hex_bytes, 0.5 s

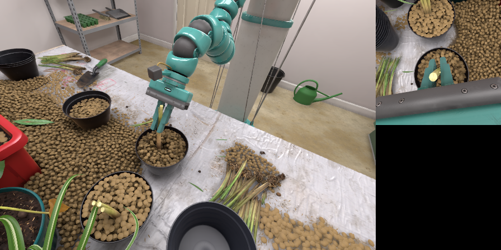R -53 354 325, -30 79 -53, -90 -6 42, 9. Camera 546, 6 72 69, 100 -9 0

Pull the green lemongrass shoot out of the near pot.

8CF7F268C800800800EB9
